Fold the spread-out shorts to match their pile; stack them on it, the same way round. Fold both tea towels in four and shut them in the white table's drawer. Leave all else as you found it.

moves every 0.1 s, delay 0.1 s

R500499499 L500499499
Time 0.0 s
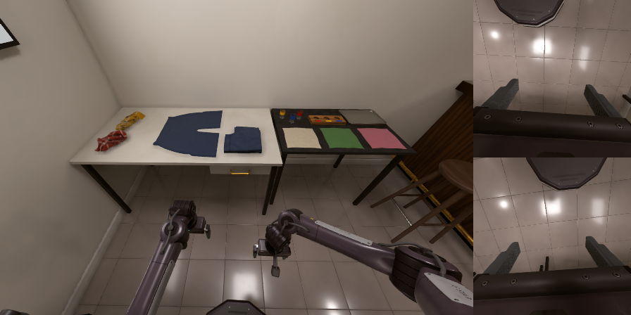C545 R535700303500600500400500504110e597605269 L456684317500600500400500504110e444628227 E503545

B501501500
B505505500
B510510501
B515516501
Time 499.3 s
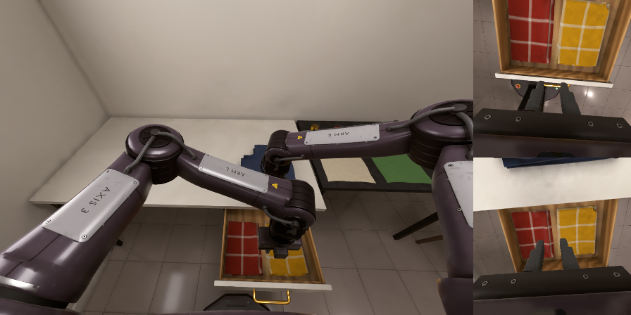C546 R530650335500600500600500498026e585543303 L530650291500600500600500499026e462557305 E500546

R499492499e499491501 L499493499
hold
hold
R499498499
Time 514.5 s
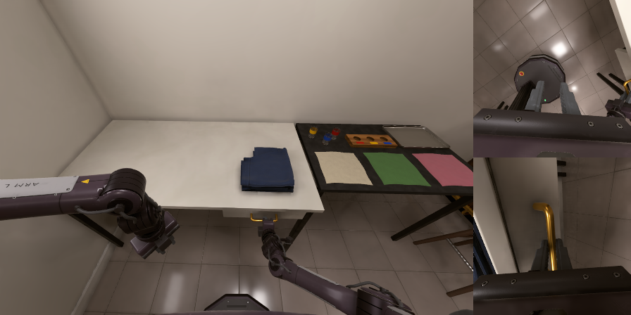C546 R536713346501559581499581441012e578623252 L446645293500600500564500577026e381549274 E500546

R499500500
hold
R499500500
hold
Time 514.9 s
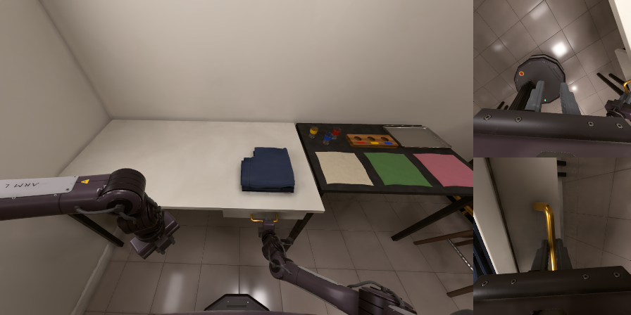C546 R536713345501559581499581441012e579622251 L446646292500600500564500577026e381549272 E500546

hold
R499500500500500501521
hold
hold
hold
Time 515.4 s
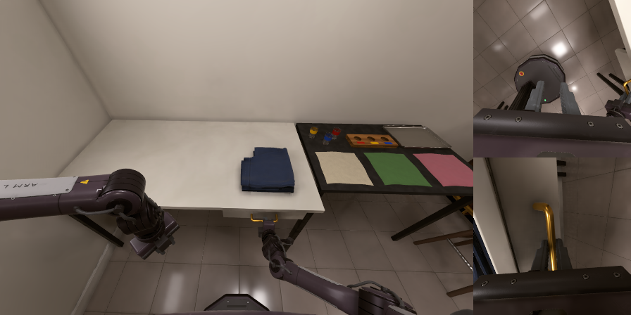C546 R536713345501559581499581441017e579622251 L446646292500600500564500577026e381549272 E500546

R500499499501500500500
hold
hold
R501499500
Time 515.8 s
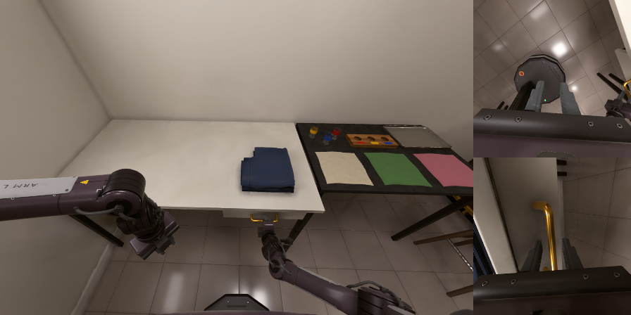C546 R536713345501559581499581441033e579622251 L446646292500600500564500577026e381549272 E500546

hold
hold
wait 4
R500497496
R500495493
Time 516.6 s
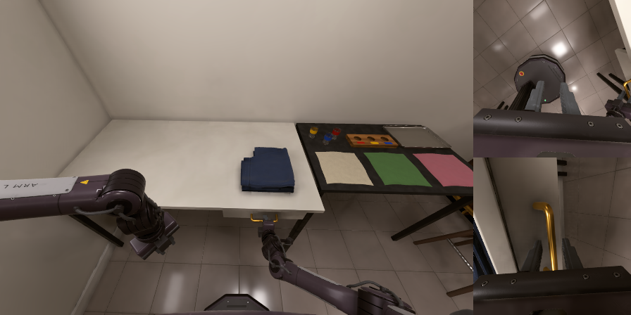C546 R536713345501559581499581441033e579622251 L446646292500600500564500577026e381549272 E500546

R501493489
R501491486
R500490485
R500489486
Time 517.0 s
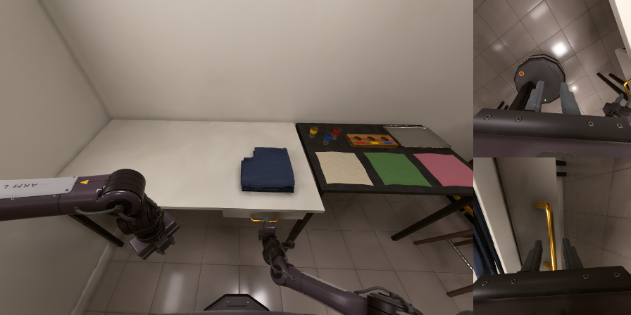C546 R536709340501559581499581441033e583622248 L446646292500600500564500577026e381549272 E500546

R500490486
R500490486
R500492488
R500494491
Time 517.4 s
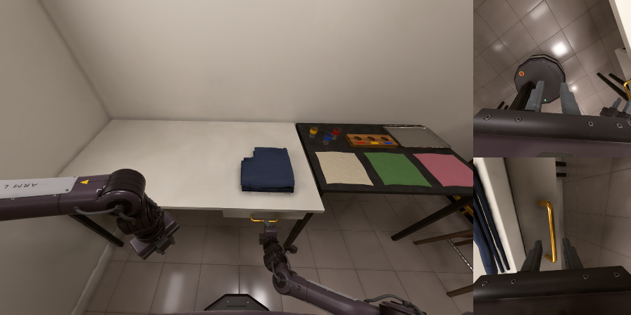C546 R536705334501559581499581441033e587621245 L446646292500600500564500577026e381549272 E500546

hold
hold
R501499500
hold
R501499499500500500540
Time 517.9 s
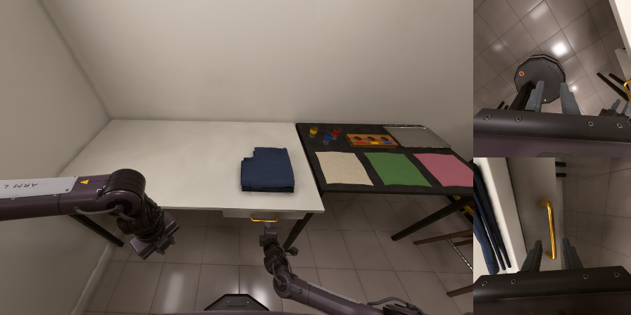C546 R536704333501559581499581441033e589620244 L446646292500600500564500577026e381549272 E500546

R503496496500500500540
R505491492500500500540
R508487488500500500540
R510484485500500500535
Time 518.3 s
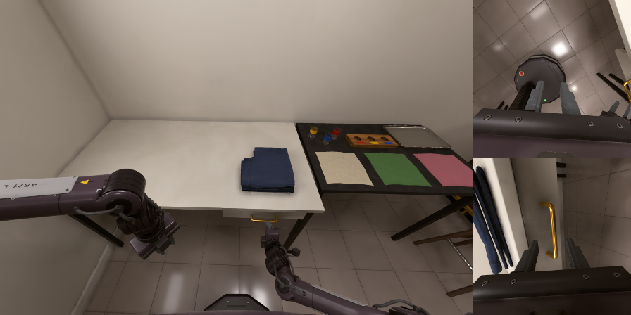C546 R537701331501559581499581441053e591619243 L446646292500600500564500577026e381549272 E500546

R510482484
R511481484
R511482484
R511482484
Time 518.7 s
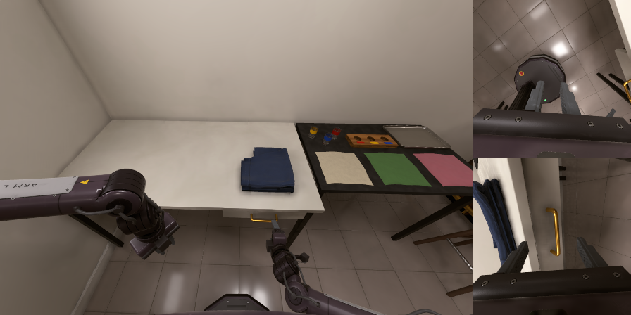C546 R542694324501559581499581441080e599615239 L446646292500600500564500577026e381549272 E500546

R510482484
R511481484
R511482484
R510483485
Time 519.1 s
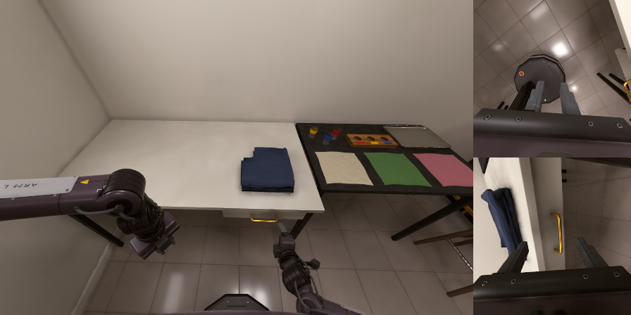C546 R547686317501559581499581441080e606610235 L446646292500600500564500577026e381549272 E500546

R508486488
R505489491
R503494495
hold
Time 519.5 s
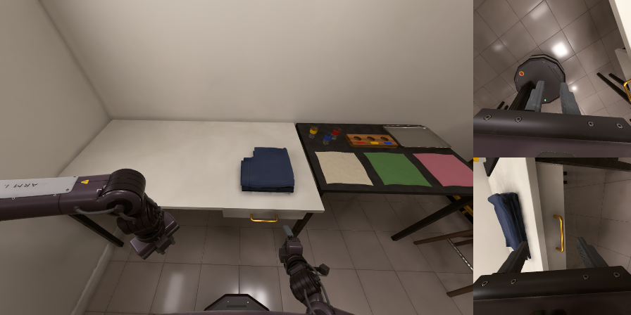C546 R550680313501559581499581441080e611605233 L446646292500600500564500577026e381549272 E500546

hold
hold
hold
hold
